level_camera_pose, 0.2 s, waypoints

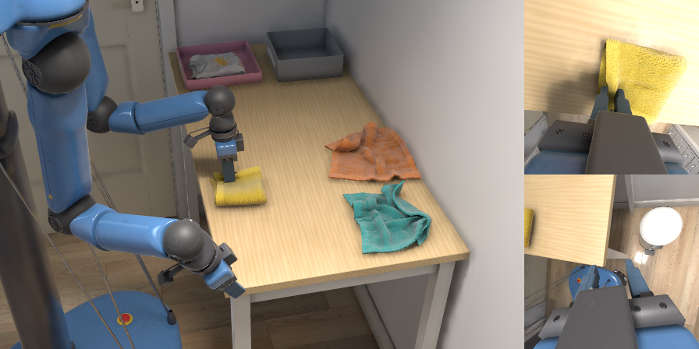R -68 1013 998, 33 85 40, 48 21 -85, 50. L -90 1061 1427, 6 100 1, 15 0 -99, 17. Base. Camera 1093, 0 60 80, 100 0 0
R483753500533585540548521415050 L477765607506600501515500401017 B500500500

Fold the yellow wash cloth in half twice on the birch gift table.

R483753500533586539548521415050 L477765608507600501515500401034
